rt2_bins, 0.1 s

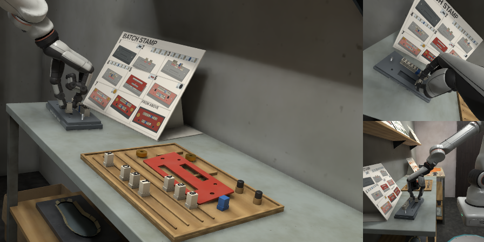R 474 122 63, -1 0 -100, 100 -5 -1, 0, tips 30 50 177, 30 84 179, 7 58 91, -14 53 83, -30 53 77. Base. Camera 16 -1037 388, 58 76 -27, 81 -58 12

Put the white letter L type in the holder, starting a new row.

0 129 128 127 128 128 128 255 128 128 128 128 128 128 128 128 128 128 128 128 128 128 128 128 128 128
